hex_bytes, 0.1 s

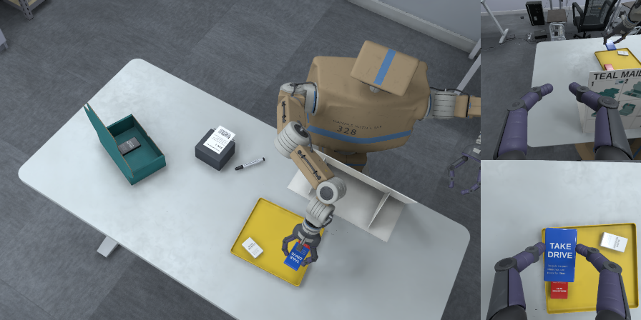R 262 1484 538, -20 93 -32, -84 0 54, 46, tips 0 -32 146, 0 31 146. L 758 1270 702, -46 57 -68, -83 0 56, 25, tips 0 21 146, 0 -20 146. Base. Camera 1602, 5 85 52, 100 -5 0

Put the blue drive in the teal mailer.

7FF7F87FF800800800BEF8008008008008008007FC7F6800800800800CCB8008008008008008007F37BE7BE
